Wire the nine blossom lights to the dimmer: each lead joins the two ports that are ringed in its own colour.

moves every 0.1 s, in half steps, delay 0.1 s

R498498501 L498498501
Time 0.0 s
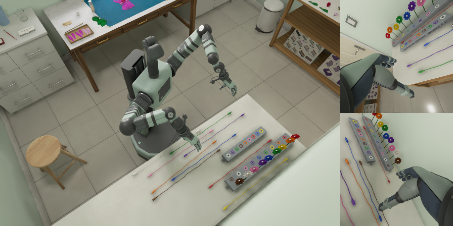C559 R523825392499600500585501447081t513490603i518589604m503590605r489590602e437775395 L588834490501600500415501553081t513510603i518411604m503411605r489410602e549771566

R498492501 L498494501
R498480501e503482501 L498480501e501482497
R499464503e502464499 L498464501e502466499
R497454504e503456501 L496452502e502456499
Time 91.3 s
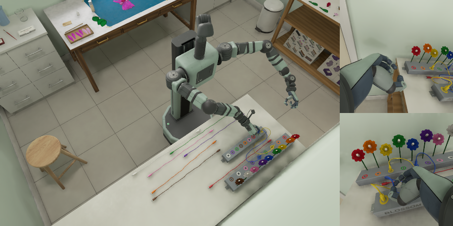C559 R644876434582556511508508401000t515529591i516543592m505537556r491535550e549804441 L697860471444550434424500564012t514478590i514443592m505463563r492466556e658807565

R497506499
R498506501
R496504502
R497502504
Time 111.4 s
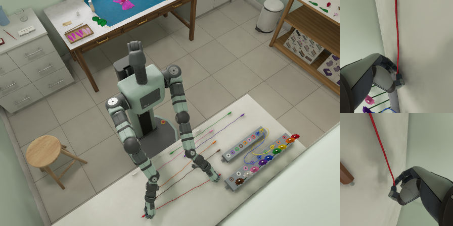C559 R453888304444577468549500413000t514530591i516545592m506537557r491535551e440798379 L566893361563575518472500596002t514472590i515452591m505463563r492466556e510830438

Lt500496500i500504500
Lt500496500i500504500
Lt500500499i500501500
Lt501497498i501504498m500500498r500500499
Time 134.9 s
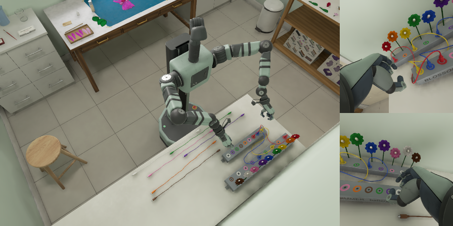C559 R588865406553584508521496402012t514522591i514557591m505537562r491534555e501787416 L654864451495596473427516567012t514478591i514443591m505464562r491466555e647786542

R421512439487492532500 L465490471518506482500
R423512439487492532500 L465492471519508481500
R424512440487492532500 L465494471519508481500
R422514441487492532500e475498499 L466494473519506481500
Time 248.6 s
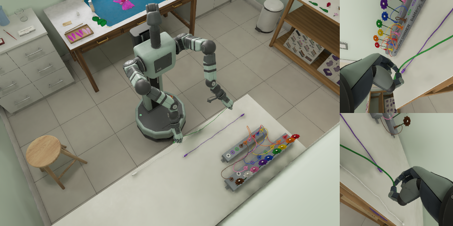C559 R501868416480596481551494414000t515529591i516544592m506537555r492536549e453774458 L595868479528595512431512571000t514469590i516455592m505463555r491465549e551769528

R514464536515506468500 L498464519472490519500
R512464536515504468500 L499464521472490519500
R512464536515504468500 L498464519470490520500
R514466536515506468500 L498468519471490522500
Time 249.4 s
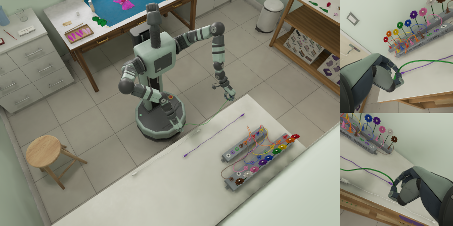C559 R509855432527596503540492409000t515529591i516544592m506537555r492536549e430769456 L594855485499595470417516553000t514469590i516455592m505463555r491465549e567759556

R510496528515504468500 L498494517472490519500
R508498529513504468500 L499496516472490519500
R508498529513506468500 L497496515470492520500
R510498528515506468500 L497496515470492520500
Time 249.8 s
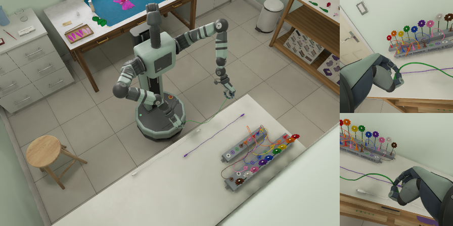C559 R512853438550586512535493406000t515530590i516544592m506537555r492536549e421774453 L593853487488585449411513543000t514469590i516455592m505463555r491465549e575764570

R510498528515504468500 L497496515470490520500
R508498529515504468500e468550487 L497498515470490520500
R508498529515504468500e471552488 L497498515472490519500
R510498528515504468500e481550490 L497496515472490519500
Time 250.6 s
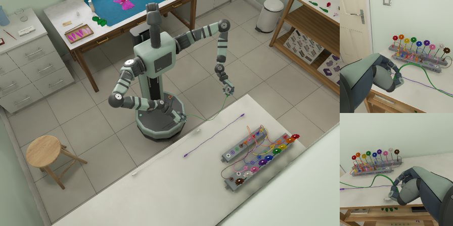C559 R518851451582552521526499403000t515530590i516544592m506537555r492536549e411793449 L592851492477552417404501527000t514469590i516455592m505463555r491465549e584783592

hold
R498500501 L498498501
hold
hold
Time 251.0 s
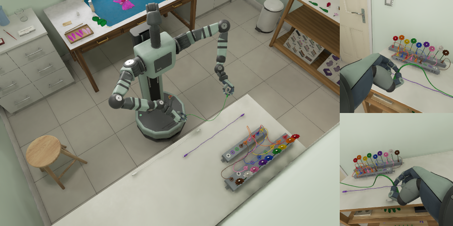C559 R518851451584550521525500403000t515530590i516544592m506537555r492536549e411795449 L592851492477550416404500527000t514469590i516455592m505463555r491465549e585784593

hold
hold
hold
hold
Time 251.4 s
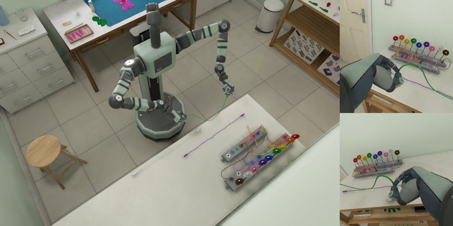C559 R518851451584550521525500403000t515530590i516544592m506537555r492536549e411795449 L592851492477550416404500527000t514469590i516455592m505463555r491465549e585784593

hold
B503500500
B511500500
B521501500
B530501500
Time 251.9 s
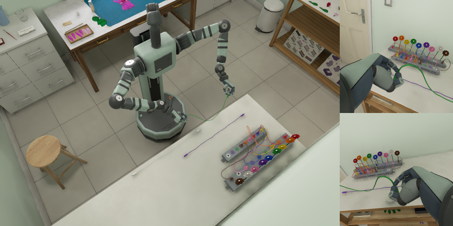C559 R519851449584549521525499403000t515530590i516544592m506537555r492536549e412795447 L593851491477549416404501527000t514469590i516455592m505463555r491465549e586784591

B538502500
B544502501
B548502501
B551502500
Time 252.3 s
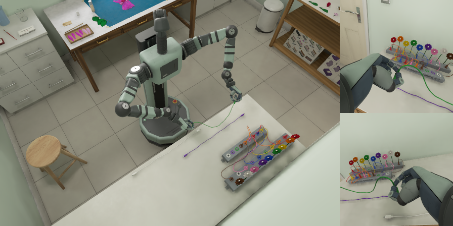C559 R531852434584550522525500403000t515530590i516544592m506537555r492536549e422795434 L605851476477550416404500526000t514469590i516455592m505463555r491465549e596784578

B553502500
B553502501
B550502501
B546502500
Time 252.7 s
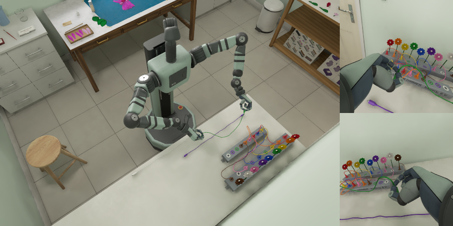C559 R545852416584550522525500403000t515530590i516544592m506537555r492536549e436795416 L619851457477550416404500526000t514469590i516455592m505463555r491465549e610784560

B540501500
B533501500
B524501500
B515501500
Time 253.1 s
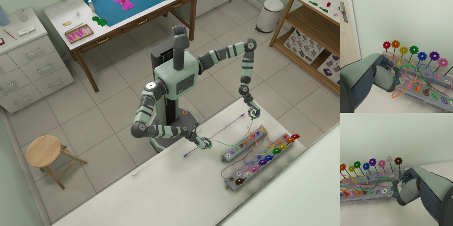C559 R555852402584550522525500403000t515530590i516544592m506537555r492536549e447795401 L629851444477550416404500526000t514469590i516455592m505463555r491465549e621785546

hold
hold
hold
hold
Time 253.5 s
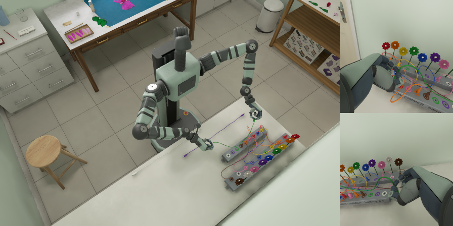C559 R557851401584550522525499403000t515530590i516544592m506537555r492536549e449795398 L630851443477550416404500526000t514469590i516455592m505463555r491465549e623785543

hold
hold
hold
hold
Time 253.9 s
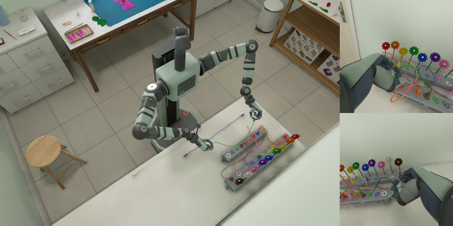C559 R557852401584550522525500403000t515530590i516544592m506537555r492536549e450795398 L631851442477550416404500526000t514469590i516455592m505463555r491465549e623784543

hold
hold
hold
hold
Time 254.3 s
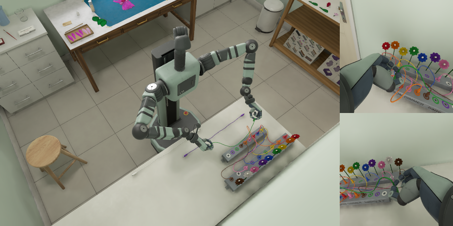C559 R557851401584550522525500403000t515530590i516544592m506537555r492536549e450795398 L631851443477550416404500526000t514469590i516455592m505463555r491465549e623784543

hold
R505504497500496500500 L507504483500494500500
R515510490500494500500 L517510459501488502500
R522516482500492500500 L528518436500484504500
R528520476500488500500 L536522418500480504500
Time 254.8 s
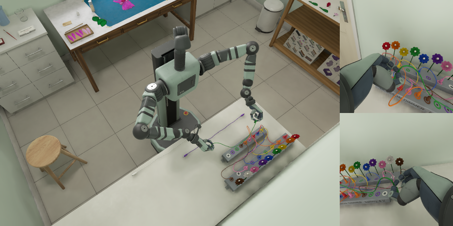C559 R558852400584550524527499404000t515530590i516544592m506537555r492536549e451796398 L633852438481550415402500522000t514469590i516455592m505463555r491465549e624784536

R534524474500484500500 L537522411500476504500m500500501
R539526471500484500500 L537520411500476504500t501496499i501504498
R541526470500482500500 L538522413500476504500t501495498i501505497m500500499r500500499
R542526469500482500500 L537524415500478504500i501506497m500500498
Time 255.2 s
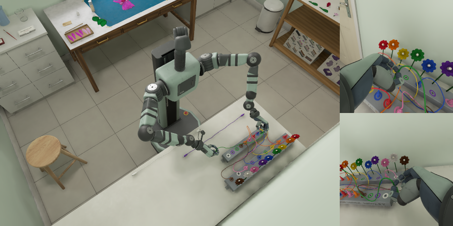C559 R566858394580550533538500407000t515530590i516544592m506537555r492536549e459798396 L642858418493549413400496506000t514469590i516455592m505463556r491465549e622785512

R542528469500484500500 L531532425500482504500t501494497r500499498
R541528470498484501500 L525538440499486503500i501507496m500500498
R536522474498484501500 L518544457
R532518479500488500500 L509544470500498500500i501506497
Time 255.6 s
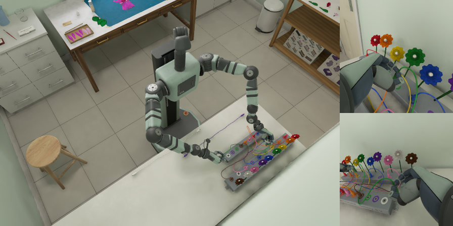C559 R576865387575550543550500413000t515530590i516544592m506537555r492536549e469802396 L649865401503549413401492492000t515469590i516455592m505463554r491464547e617795495

R523514484500490500500 L503534485t501495498i501505497
R516510487500494500500 L499520494t501497499i501503498m500500501
R508504494 L500508500m500500502r500501501
Lt500497499r500501502
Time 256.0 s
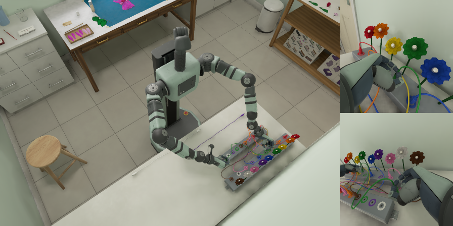C559 R582869383571550549557500418000t515530590i516544592m506537555r492536549e476806396 L651873396504549413401492491000t515469590i516455592m505463553r491464547e614803489

Lm500500502
L496498502
R498498501500498500500
L497504499
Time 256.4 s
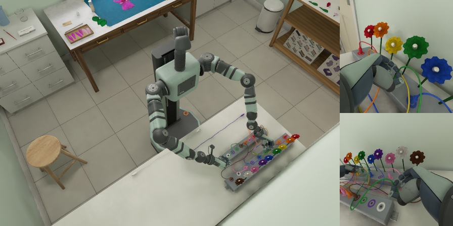C559 R582869383571550549557500418000t515530590i516544592m506537555r492536549e477807397 L651873396504549413401492491000t514469590i516455592m505463555r491465549e614803489

L498508496
L497508499
L499506503
R499498503 L499506503
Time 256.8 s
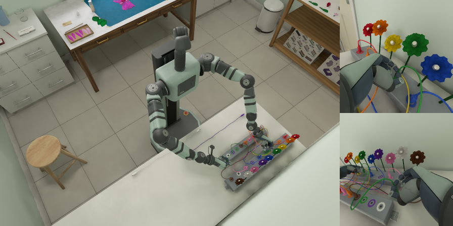C559 R582869382571550550557500418000t515530590i516544592m506537555r492536549e477807397 L650875396504549413401492491000t514469590i516455592m505463556r491465549e613805488

L497504504
L497502504
L497502504
L497502506
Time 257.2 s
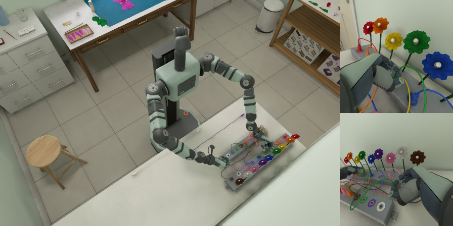C559 R582869382571550550557500418000t515530590i516544592m506537555r492536549e477807397 L650876396504549413401492491000t514469590i516455592m505463556r491465549e613806487

L499502507
hold
L502502504
L500504504i500504498r500500501
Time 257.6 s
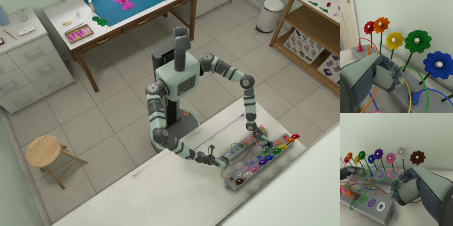C559 R582869383571550550557500418000t515530590i516544592m506537555r492536549e477807397 L650877396504549413401492491000t514469591i516455592m505463556r491465549e613806488

L496504505t501496498
L495504507t501495498i501505497m500500499r500500499
L497506506t501494497i501506496m500500498
L498506505i501507496r500499498
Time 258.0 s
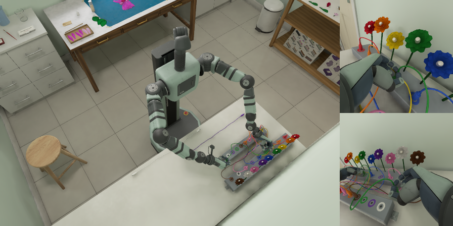C559 R582869382571550550557500418000t515530590i516544592m506537555r492536549e477807397 L650877397504549413401492491000t515469590i516455592m505463555r491465550e613806488

Lt501493497
Lm500500499
Lr500500499
hold
L498504501
